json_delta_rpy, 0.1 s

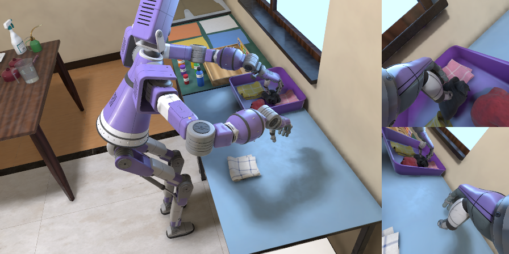R 506 -363 895, 3 1 -100, 87 50 3, 37, tips 15 21 124, 21 73 125, 4 73 125, -13 73 122. L 684 14 823, 7 -2 -100, -94 33 -7, 29, tips 16 -25 124, 21 -69 125, 4 -69 125, -13 -69 122. Base. Camera -12 -1253 1876, 13 74 -66, 95 -28 -13

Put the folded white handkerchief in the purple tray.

{"left": {"position": {"x": -2.0, "y": 1.0, "z": 4.5}, "grip": 0.35, "index": {"index_x": -0.3, "index_y": -1.4, "index_z": -0.5}}}
